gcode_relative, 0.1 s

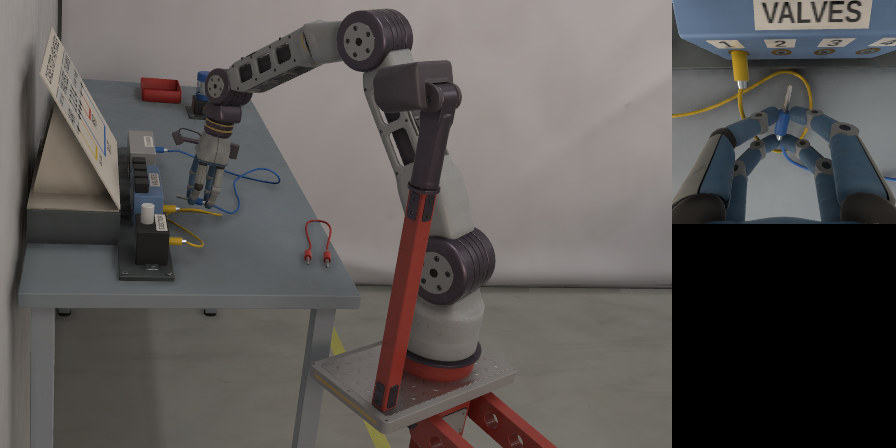R 886 172 900, 6 15 -99, 91 -42 -1, 9, tips 19 -12 146, 18 13 145, -18 3 146, -18 -13 147. Base. Camera -600 1148 1596, 68 -63 -38, -63 -76 13

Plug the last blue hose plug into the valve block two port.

G91 G1 X1.8 Y2.9 Z0.3 A-1.3 B0.8 C1.6 S0.0
